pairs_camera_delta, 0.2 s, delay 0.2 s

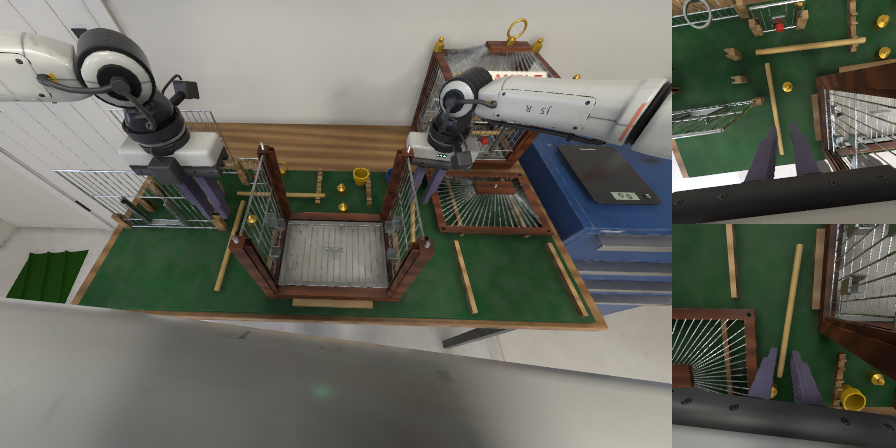R 206 -69 607, 0 54 84, -99 -14 9, 23. L -237 -27 483, 1 55 84, 100 2 -2, 22. Base. Head 7 57. Camera 1351, 0 -54 -84

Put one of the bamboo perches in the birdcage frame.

R: position x=+0 y=+0 z=+1 | L: position x=-20 y=+35 z=+67 rotation rx=+0.5 ry=-0.3 rz=+0.2 | base forward=+0 left=+0 turn_left=+0.0 | head pan=-0.1 tilt=+0.0
